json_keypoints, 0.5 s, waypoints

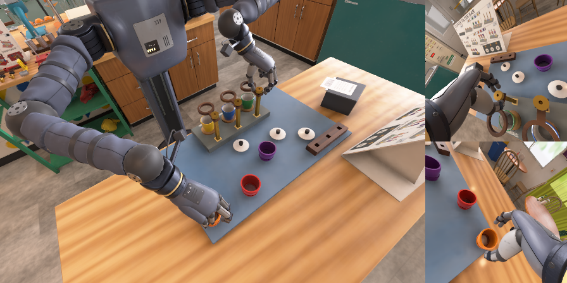R 685 -209 92, 0 0 -100, 86 50 0, 71, tips 15 4 124, 24 90 126, 6 90 125, -10 41 66, -21 39 60. L 491 170 165, 0 -1 -100, -84 -54 0, 28, tips 16 -25 124, 24 -69 125, 7 -67 125, -10 -40 66, -21 -39 60. Base. Camera 860 -269 589, -54 32 -78, 61 78 -10
{"right": {"points": [685.3, -209.3, 212.4, 645.7, -232.3, 92.5, 724.5, -186.6, 92.3], "thumb": [14.8, 3.6, 124.3], "index": [23.8, 89.8, 125.5], "middle": [6.3, 89.6, 125.2], "ring": [-9.7, 40.5, 65.7], "little": [-21.1, 38.8, 59.7]}, "left": {"points": [491.0, 171.7, 285.4, 471.0, 157.7, 165.5, 511.4, 183.3, 165.3], "thumb": [15.6, -25.3, 124.5], "index": [24.0, -68.9, 125.1], "middle": [6.7, -67.4, 125.1], "ring": [-9.9, -40.4, 65.8], "little": [-21.0, -39.4, 59.7]}, "base": [0.0, 0.0, 0.000]}

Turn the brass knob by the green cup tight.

{"right": {"points": [685.0, -209.0, 213.3, 645.6, -231.9, 93.3, 724.0, -186.3, 93.2], "thumb": [14.9, 4.1, 124.2], "index": [23.7, 90.0, 125.5], "middle": [6.2, 89.7, 124.8], "ring": [-9.7, 40.6, 65.3], "little": [-21.3, 39.2, 59.4]}, "left": {"points": [490.5, 170.3, 286.2, 481.6, 162.1, 166.3, 499.3, 178.2, 166.2], "thumb": [15.5, -37.7, 122.3], "index": [23.4, -60.4, 124.7], "middle": [5.7, -57.4, 123.9], "ring": [-10.0, -40.5, 65.7], "little": [-21.6, -39.6, 59.1]}, "base": [0.2, 0.0, 0.000]}
